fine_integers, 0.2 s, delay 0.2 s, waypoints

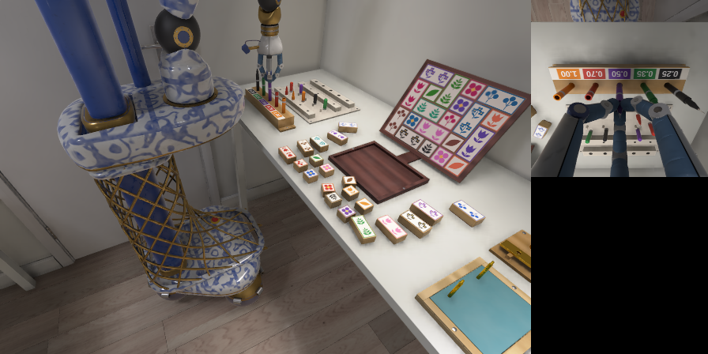R 368 103 929, 0 1 -100, 48 88 1, 2, tips 0 -9 144, 8 5 144, -7 4 144. Base. Camera -57 -796 1312, 31 69 -65, 91 -42 -2
36847,10286,92866,7841,30410,119,195,0,-915,14440,841,538,14413,-655,422,14381,0,0,0

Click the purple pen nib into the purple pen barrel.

36852,10313,92911,7829,30420,95,1821,0,1085,13240,-1759,-1062,12413,1724,-987,12416,-20,-4,2
